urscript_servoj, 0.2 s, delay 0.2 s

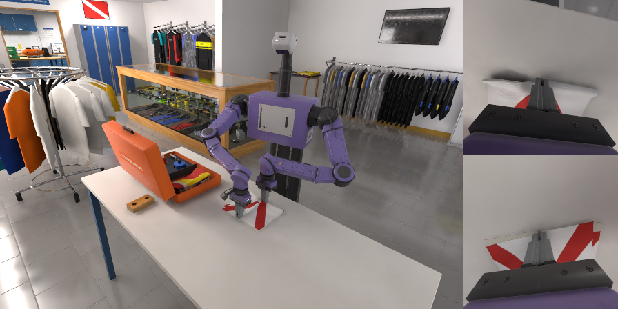R joints 63 11 94 74 -85 -98 -72, 500 11 20, 0 0 -100, -24 -97 0, 5. L joints 40 34 102 120 -96 -115 105, 320 56 22, 0 0 -100, 24 97 0, 3. Torso joints 824. Base. Camera 1374 487 776, -78 -47 -41, -52 85 2
servoj([1.1074, 0.1914, 1.6343, 1.2874, -1.4829, -1.7058, -1.2603]) # right
rq_move(243) # right
servoj([0.7000, 0.5878, 1.7767, 2.0931, -1.6732, -2.0091, 1.8257]) # left
rq_move(247) # left
set_torso([0.824])
set_base([0.000, 0.000, 0.0000])

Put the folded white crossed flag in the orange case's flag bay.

servoj([1.1849, 0.2246, 1.6597, 1.3752, -1.3737, -1.8109, -1.1801]) # right
servoj([0.7965, 0.5943, 1.8036, 2.1778, -1.4841, -2.1338, 1.9522]) # left
rq_move(243) # left
